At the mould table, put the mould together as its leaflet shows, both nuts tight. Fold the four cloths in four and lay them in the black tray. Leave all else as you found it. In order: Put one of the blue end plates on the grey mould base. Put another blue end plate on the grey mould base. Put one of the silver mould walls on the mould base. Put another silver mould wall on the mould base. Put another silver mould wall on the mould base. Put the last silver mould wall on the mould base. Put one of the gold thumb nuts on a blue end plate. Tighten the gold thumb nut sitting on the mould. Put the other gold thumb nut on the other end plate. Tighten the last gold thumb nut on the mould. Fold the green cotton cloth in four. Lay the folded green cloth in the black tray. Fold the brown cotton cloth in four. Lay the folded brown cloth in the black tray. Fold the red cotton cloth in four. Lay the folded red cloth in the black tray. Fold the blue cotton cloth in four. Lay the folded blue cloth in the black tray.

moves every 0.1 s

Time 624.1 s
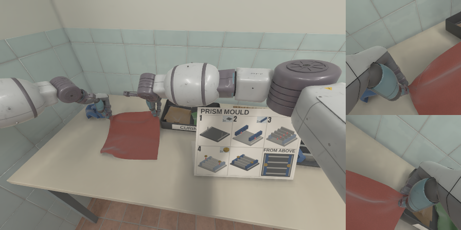C540 R475619394500600500512500599000t521552654i530567656m506562654e578542323 L411621396514599498489500401000t520453653i526436655m509444578e339547274 E506540

R501504505 L500503504t504472489
Lt506474490
hold
R500500499
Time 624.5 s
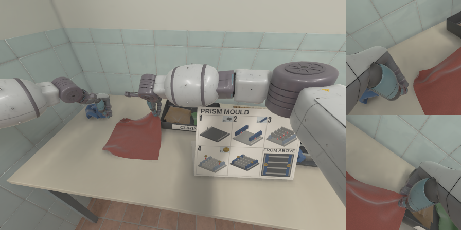C540 R475620396500600500512500599000t521552654i530567656m506562654e577543323 L411622397514599499489500401000t518452653i526440654m509444578e340548275 E506540

Lt504490497i501506498m500501503
Lm500501504
Li501505498m500501505
Lt503492497i501504498m500499498
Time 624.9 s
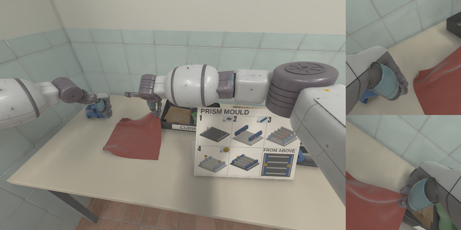C540 R475620396500600500512500599000t521552654i530567656m506562654e577543323 L410622397514599499489500401000t518452653i526438654m509445582e340548275 E506540

Lt503496498i501501499m500500497
Lt503498499i501498500m500500497
Li500497501m500501503
Lm500501505
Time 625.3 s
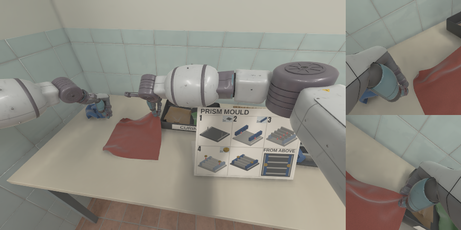C540 R475620396500600500512500599000t521552654i530567656m506562654e577543323 L410622397514599499489500401000t519454653i527439654m509445580e340548275 E506540

Li500496501
Lt501502501i499491502m500501506
Lt501517503i499473505m499499526
Lt499537503i500447503m498478554
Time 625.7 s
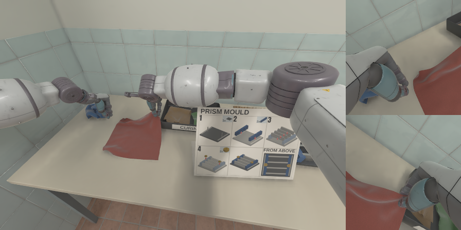C540 R475620396500600500512500599000t521552654i530567656m506562654e577543323 L410622397514599499489500401000t520457654i526432656m509447592e340548275 E506540

Lt502547501i504445500m497438563
Lt501545496i505456494m498432544
Li504478495m499447516
Li501489497m500477501
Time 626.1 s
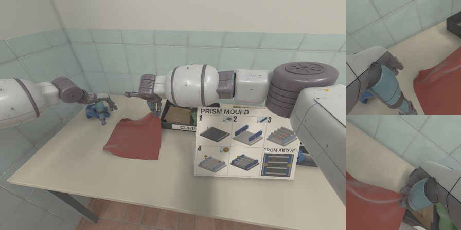C540 R475620396500600500512500599000t521552654i530567656m506562654e577543323 L410622397514599499489500401112t521510653i530374655m506380656e340548275 E506540

Lt501505499m500489499
hold
Lt501499500i500501500m500501499
L502501502500499501500t500495502i500505501m500506500
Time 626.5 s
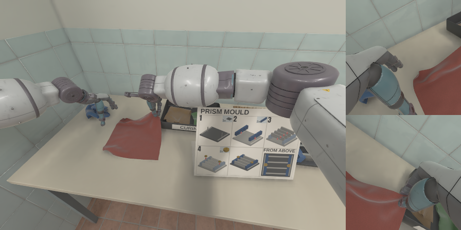C540 R475620396500600500512500599000t521552654i530567656m506562654e577543323 L410622397514599499489500401119t522515651i530371654m506371655e340548275 E506540

L504503503500497501500t500491502i500508501m500510500
L507504505500496502500t500489501i500507499m500511500
L508505506500495503500t500488500i500504498m500511500
L510506508500494503500t500491500m500511500
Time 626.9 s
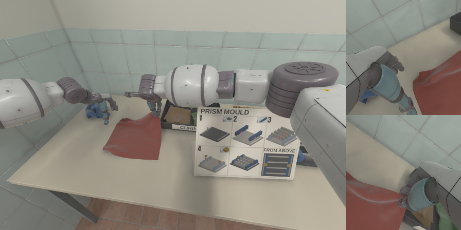C540 R475620396500600500512500599000t521552654i530567656m506562654e577543323 L413623398512599499494500400099t521503654i530384656m506384654e342548278 E506540

L510507508499493503500i500503499m500511500
L510507508500492504500t500498498i500507500m500511500e510500516
L511506509500492504500t500495500i500510500m500511500e511499517
L510506508500493504500t500492500i500511500m500511500
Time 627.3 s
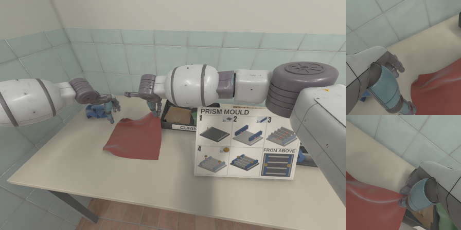C540 R475620396500600500512500599000t521552654i530567656m506562654e577543323 L416626402507600500504499400082t521496653i530391655m506397655e346549284 E506540

L510506508500493504500t500490500i500511500m500511500
L509506508500493504500t500489500i500511500m500511500
L509505508500494503500t500489500i500511500m500505500
L508504507500495503500t500489500i500511500m500505500
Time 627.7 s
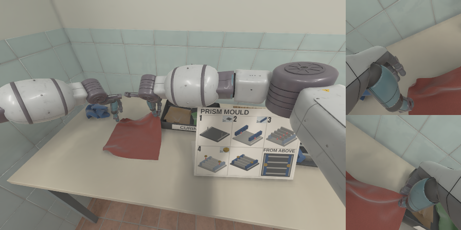C540 R475620396500600500512500599000t521552654i530567656m506562654e577543323 L420628405503600500514499401056t521484653i530405655m506410655e350550291 E506540

L507504505500496502500t500490500i500505500m500504500
L505504504500496502500t500490500i500505500
L504503503500497502500t500499500
Lt501492499i500509499m500504499
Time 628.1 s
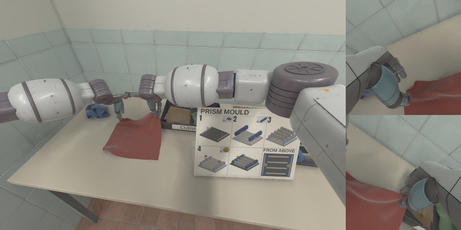C540 R475620396500600500512500599000t521552654i530567656m506562654e577543323 L422630407500600500519500402040t521473653i530412655m506414655e353551294 E506540

Lt500499500i500502500m501500500
Lt500497500i500501500m500501500
Li500497500m500498500
hold
Li500499500m500499500
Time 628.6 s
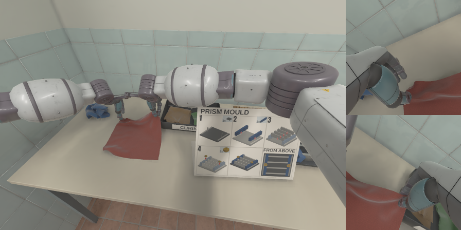C540 R475620396500600500512500599000t521552654i530567656m506562654e577543323 L422630407500600500519500402036t522470653i530414654m506414654e354551295 E506540

hold
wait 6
L501504500
L501507500
L502511499
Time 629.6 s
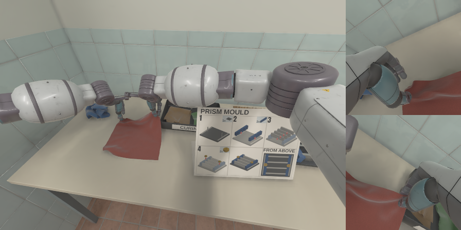C540 R475620396500600500512500599000t521552654i530567656m506562654e577543323 L423632407500600500519500402036t522470653i530414654m506414654e354552295 E506540

L502513499
L503515499
L503514499e502503502
L503512499e502502502
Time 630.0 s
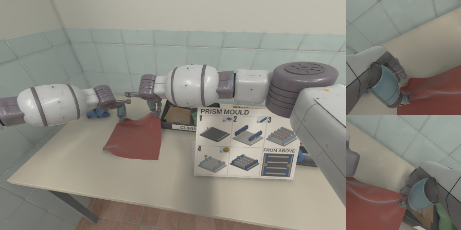C540 R475620396500600500512500599000t521552654i530567656m506562654e577543323 L424637406500600500519500402036t522470653i530414654m506414654e355554296 E506540

L502510499e502502502
L501509499
L500506500
L500504500
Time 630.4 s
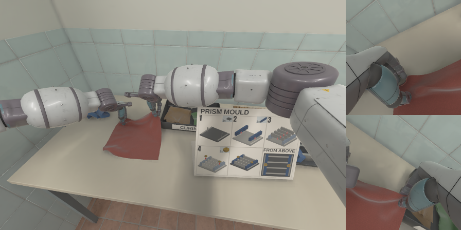C540 R475620396500600500512500599000t521552654i530567656m506562654e577543323 L424641406500600500519500402036t522470653i530414654m506414654e355555296 E506540

hold
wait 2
Lt500496500i500503500m500503500
L500500499t500495500i500504500m500505500
Lt500495500i500504500
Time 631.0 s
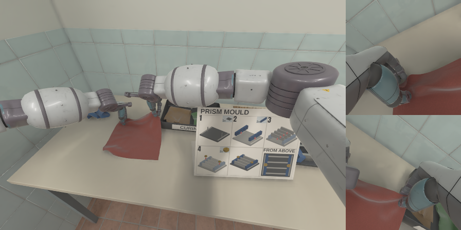C540 R475620396500600500512500599000t521552654i530567656m506562654e577543323 L424641406500600500519500402031t522467653i530416654m506416654e355555296 E506540

L501500498t500496500i500504500m500505500
Lt500496500i500504500m500505500
Lt499496500i500504500
L500500499t499496500i500504500m500505500
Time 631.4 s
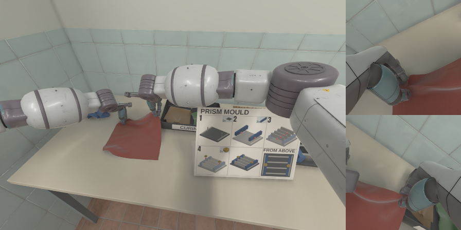C540 R475620396500600500512500599000t521552654i530567656m506562654e577543323 L425641406500600500519500402021t522463653i530421654m506422654e355555296 E506540

Lt500496500i500504500m500505500
L500500499t500496500i500505500m500505500
Lt500495500i500505500m500505500
Lt500495500i500505500m500505500
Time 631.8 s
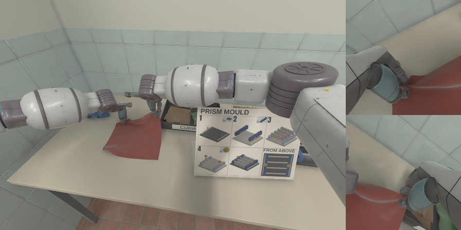C540 R475620396500600500512500599000t521552654i530567656m506562654e577543323 L425641405500600500519500402010t521458653i530426655m506428654e355555296 E506540

Lt500495500i500505500m500505500
Lt500495500i500505500m500505500
Lt500495500i500505500m500505500
Lt500495500i500506500m500505500
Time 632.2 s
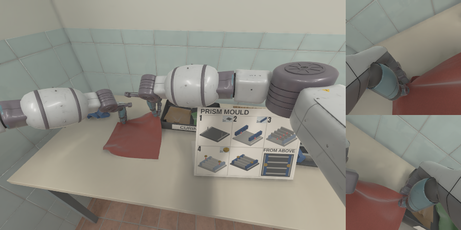C540 R475620396500600500512500599000t521552654i530567656m506562654e577543323 L425641405500600500519500402000t522453654i530431655m506434655e355555296 E506540

Lt500494500i500506500m500506500
Lt500496499i500508499
Lt501485496i500510497m500505498
Lt502474491i499516494m501508496
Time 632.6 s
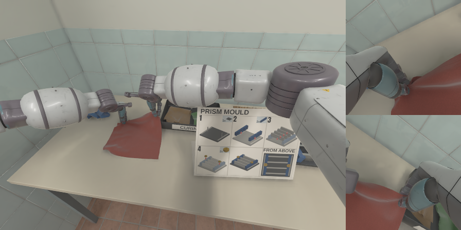C540 R475620396500600500512500599000t521552654i530567656m506562654e577543323 L425641405500600500519500402000t521454655i530435656m506437656e355555296 E506540

Lt503465487i498521491m501511494
hold
hold
Lt502469487i491516493m501511494
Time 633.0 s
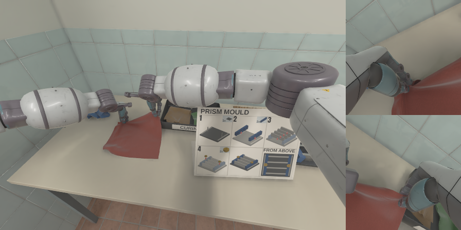C540 R475620396500600500512500599000t521552654i530567656m506562654e577543323 L425641405500600500519500402000t523449654i539439655m506438655e355555296 E506540

hold
hold
Li493518492
hold
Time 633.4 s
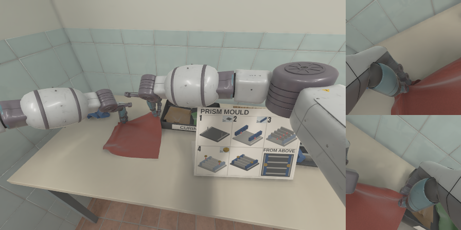C540 R475620396500600500512500599000t521552654i530567656m506562654e577543323 L425641405500600500519500402000t522449654i536438655m506438655e355555296 E506540

hold
Li491516493
hold
L500500500
L499495499500501500500
L498489499500503500500
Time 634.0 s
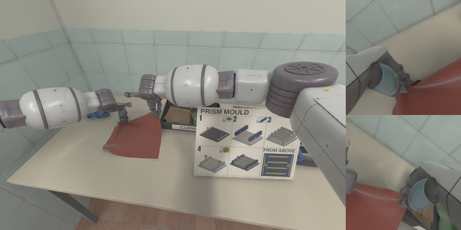C540 R475620396500600500512500599000t521552654i530567656m506562654e577543323 L424640405500600500518500402000t522449654i538439655m506438655e355555296 E506540

L496481498500505500500
L495477496500507500500
L494475495500509499500
L494477495500509499500e489487488
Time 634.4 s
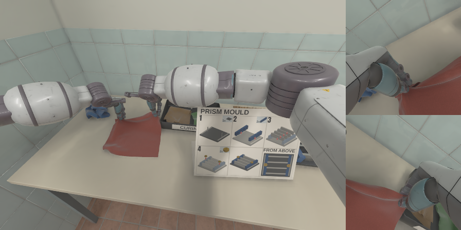C540 R475620396500600500512500599000t521552654i530567656m506562654e577543323 L422631403500600500508500400000t522449654i538439655m506438655e351552292 E506540

L495479495500508500500
L495481496500507500500
L496485496500506500500
L497489497500505500500
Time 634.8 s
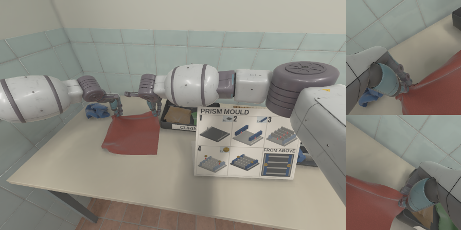C540 R475620396500600500512500599000t521552654i530567656m506562654e577543323 L421623401499600501499501400000t522449654i538439655m506438655e348547288 E506540

L498494498
hold
hold
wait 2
R500498495 L499497495
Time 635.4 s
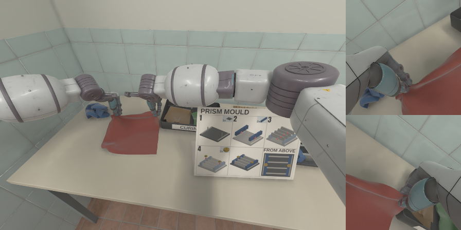C540 R475620396500600500512500599000t521552654i530567656m506562654e577543323 L420622401500600500497500400000t522449654i538439655m506438655e347547287 E506540

R499495490500499500500 L498493489
R499492485e506492498 L497489482
R499490481500498500500e507490498 L496488478
R499490478 L496487475
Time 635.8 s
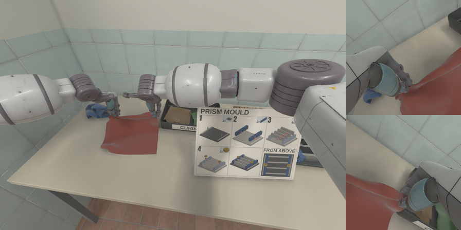C540 R474617391500600501510500599000t521552654i530567656m506562654e580541323 L419619395500600501497501400000t522449654i538439655m506438655e344546282 E506540

R499492476499498500500 L496490473
R498494476 L496491472499500499500
R499498476500498499500e507495498 L496496472
R498503474e504497499 L496501471
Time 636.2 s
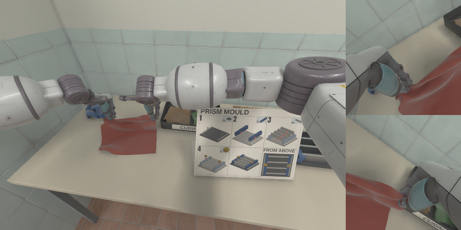C540 R474615381500600501508500600000t521552654i530567656m506562654e583539322 L417616384500600501497501400000t522449654i538439655m506438655e339545273 E506540

R498505474499498500500e504499499 L496505470
R498507473 L495507470
R499507474499499500500 L495508470
R498509474500499499500 L496509471
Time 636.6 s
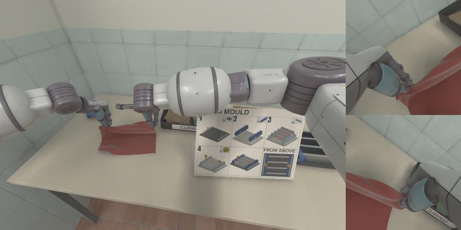C540 R473617370499600500506500600000t521552654i530567656m506562654e585540321 L416618372500600500497500400000t522449654i538439655m506438655e334545264 E506540

R498512475500498499500e500505500 L496512472
R498516476e500506500 L496515474
R499518479e500508500 L496517476
R499520481499499500500e499511500 L497519479
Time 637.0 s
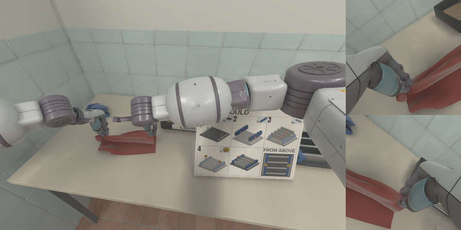C540 R472623361500600501504499600000t521552654i530566656m506562654e585543322 L414623362500600500497500400000t522449654i538438655m506438655e331546256 E506540

R499519483e499511500 L497519482
R500518486 L497517484
R500515488 L497515486
R500512491 L498512489
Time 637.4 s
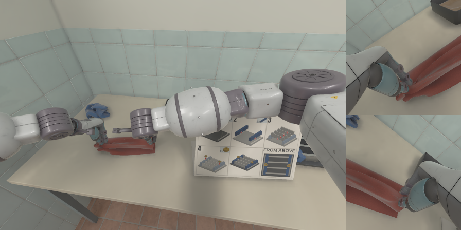C540 R472630354500600500504500600000t521552654i530566656m506562654e584547321 L414630355500600500497500400000t522449654i538438655m506438655e330547251 E506540

R500509493 L498509492
R500505496 L498506496
hold
hold
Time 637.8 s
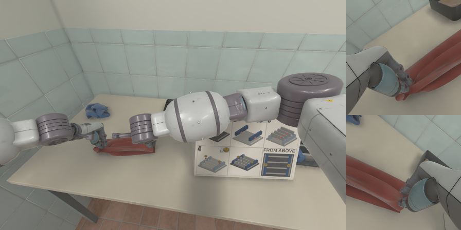C540 R472633352500600500503500600000t521552654i530566656m506562654e584549321 L413632352501600500497500400000t522449654i538438655m506438655e330547250 E506540

hold
R501494503 L499493503
R500487505e502490500 L499486506
R500479508e499483501 L499479510500501501500
R500475509 L499475512
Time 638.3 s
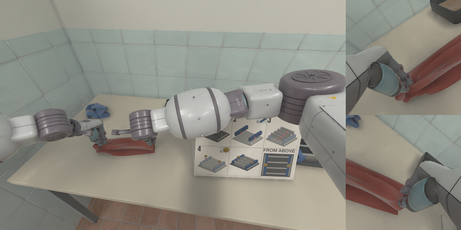C540 R471628354500600500504500600000t521552654i530566656m506562654e584546322 L413628354500600500497500400000t522449654i538438655m506438655e330546251 E506540

R499472510 L500471513
R499468511500501500500 L500468514500501500500
R499468512e500481500 L500468515e503492507
R500469512500501500500e498480500 L500468516
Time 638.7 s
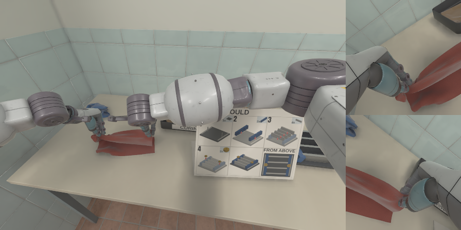C540 R471617358500600500504500600000t521552654i530566656m506562654e584540321 L413616359500600500496500400000t522449654i538438655m506438655e330544252 E506540

R499469514e500481499 L500468518500501500500
R500471515500501500500e499484499 L500471518
R500470516 L501470520500501500500
R500472515500501499500 L500472519500501500500
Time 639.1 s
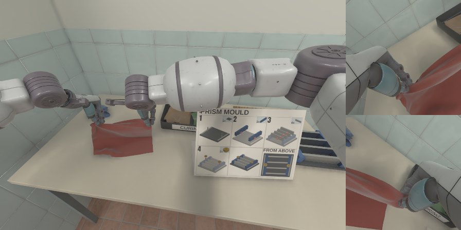C540 R471605363500600500506500600000t521552654i530567656m506562654e584533321 L414604367500600500495500400000t522449654i538438655m506438655e332542257 E506540

R500471517 L500471520
R499471517500501500500e498483499 L500470520500501500500
R500472517 L500470519
R500471516500502500500 L501470519500501501500
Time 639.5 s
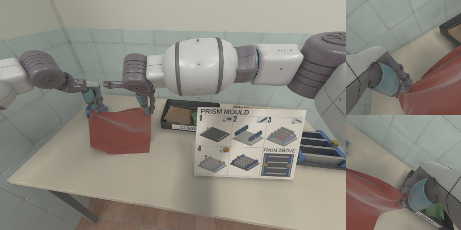C540 R471593370500600500507500600000t521552654i530567656m506562654e583527321 L414592374500600500493500400000t522449654i538438655m506438655e334540262 E506540

R500471516 L500470519501501501500
R500470515 L500470518501502500500
R500470514500501500500e497483498 L499471517500502500500
R500471513500502500500 L500470516e506490513
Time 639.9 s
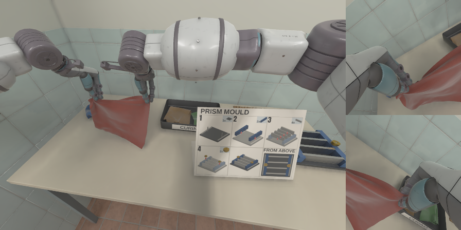C540 R471581376500600500509500600000t521552654i530567656m506562654e582521320 L414580381500600500491500400000t522449654i538438655m506438655e336537268 E506540

R500472512 L501471515500501500500e506489512
R501475512501501500500 L500473514
R500478510501501500500 L501477512500501500500
R500482508 L500482510500501501500
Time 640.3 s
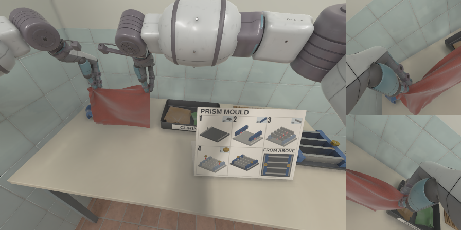C540 R471571381500600500511500599000t521552654i530567656m506562654e580516320 L414570387500600500490500401000t522449654i538438655m506438655e339534273 E506540

R500485506500501500500 L500485508
R500488505 L500488506501501500500
L500494503
hold
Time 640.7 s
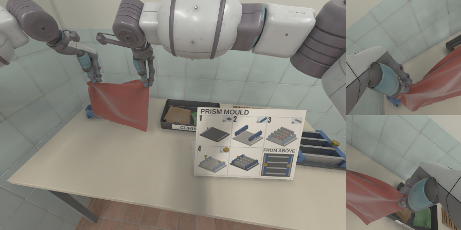C540 R471566383500600500512500599000t521552654i530567656m506562654e579514320 L414565390500600500488500401000t522449654i538439655m506438655e340533275 E506540

R500500500
hold
hold
hold
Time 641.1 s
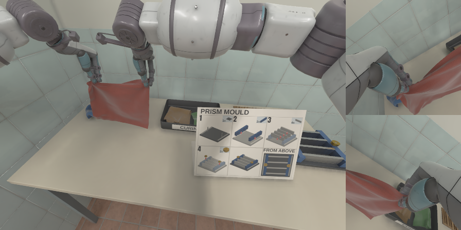C540 R471566383500600500512500599000t521552654i530567656m506562654e579514320 L414565390500600500488500401000t522449654i538439655m506438655e340533275 E506540

hold
hold
hold
hold
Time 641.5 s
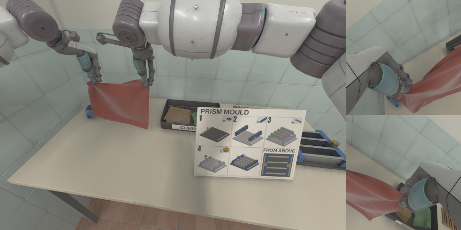C540 R471566383500600500512500599000t521552654i530567656m506562654e579514320 L414565390500600500488500401000t522449654i538439655m506438655e340533275 E506540

hold
hold
hold
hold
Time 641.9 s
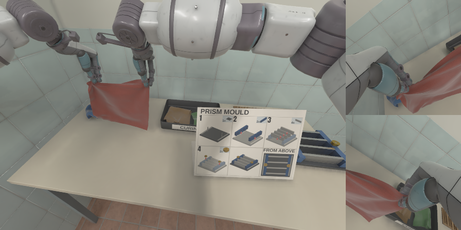C540 R471566383500600500512500599000t521552654i530567656m506562654e579514320 L414565390500600500488500401000t522449654i538439655m506438655e340533275 E506540

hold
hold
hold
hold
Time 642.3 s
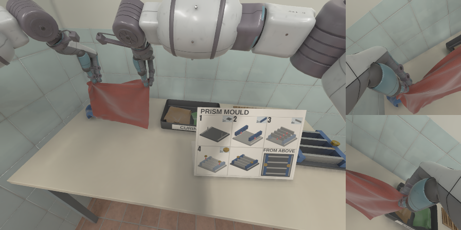C540 R471566383500600500512500599000t521552654i530567656m506562654e579514320 L414565390500600500488500401000t522449654i538439655m506438655e340533275 E506540

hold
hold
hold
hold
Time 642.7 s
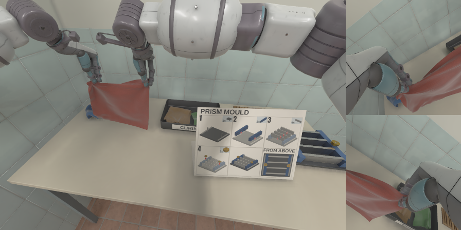C540 R471566383500600500512500599000t521552654i530567656m506562654e579514320 L414565390500600500488500401000t522449654i538439655m506438655e340533275 E506540

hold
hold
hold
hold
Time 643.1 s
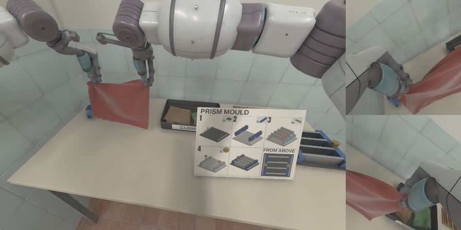C540 R471566383500600500512500599000t521552654i530567656m506562654e579514320 L414565390500600500488500401000t522449654i538439655m506438655e340533275 E506540

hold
R502494498 L503502498499499498500
R505488496 L508504495499499495500
R507481494 L512507492499498492500
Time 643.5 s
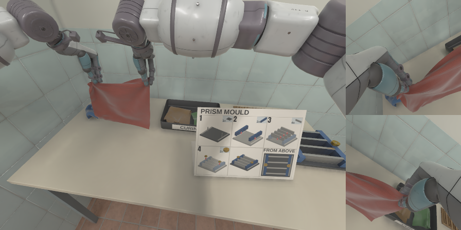C540 R472564382500600500512500599000t521552654i530567656m506562654e580513319 L416566389503600500489500401000t522449654i538439655m506438655e340533275 E506540

R509479493e509487494 L515508490500498490500
R510475492 L517509488500497488500
R511473491 L519510488499497487500
R510474490 L521511487499497487500
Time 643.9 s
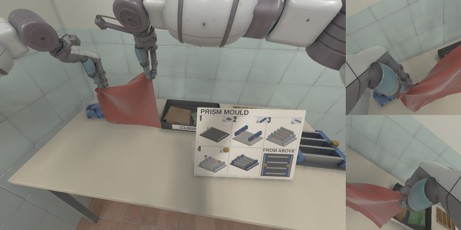C540 R475555379500600500512500599000t521552654i530567656m506562654e584509317 L423570384518598499493500400000t522449654i538439655m506438655e338536271 E506540

R510474491 L522510489499496487500
R510477491e507486493 L523510488500496487500
R509479491 L525510488500495487500e496503492
R508480491 L525510488500495488500
